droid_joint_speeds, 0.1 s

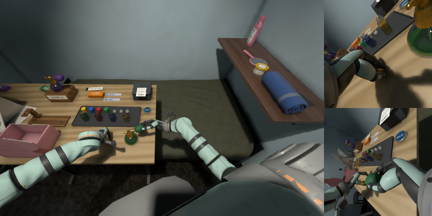R joints 3 14 -9 93 96 -58 62, 430 -86 92, 1 100 5, 82 2 -57, 28, tips 14 16 104, 18 57 105, 3 57 105. L joints 49 36 -74 92 38 -67 88, 481 93 13, 0 0 -100, -98 20 0, 9, tips 13 -28 104, 20 -49 106, 6 -49 105. Torso joints 327. Base. Head -24 48. Camera 89 -33 652, 57 -27 -77, -41 -91 2

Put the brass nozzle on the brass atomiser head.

[0.00, 0.00, 0.00, 0.00, 0.00, 0.00, 0.00, 0.84, 0.000, 0.000, 0.000, 0.000, 0.000, 0.000, 0.000, 0.000, 0.000, 0.00, 0.00, 0.00, 0.00, 0.00, 0.00, 0.00, 0.93, 0.000, 0.000, 0.000, 0.000, 0.000, 0.000, -0.005, -0.015, 0.001, 0.000, 0.000, 0.000, 0.00, 0.00, 0.00]
